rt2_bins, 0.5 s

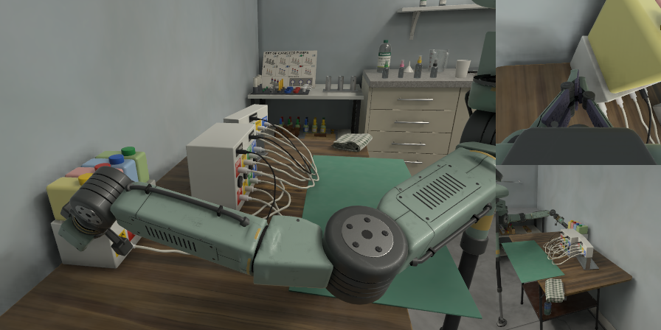R 999 -116 853, 49 -59 -64, -54 -78 31, 0. Base. Camera 708 487 1229, -8 -92 -37, -99 11 -4

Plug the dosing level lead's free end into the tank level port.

0 158 112 117 128 128 128 255 128 128 128
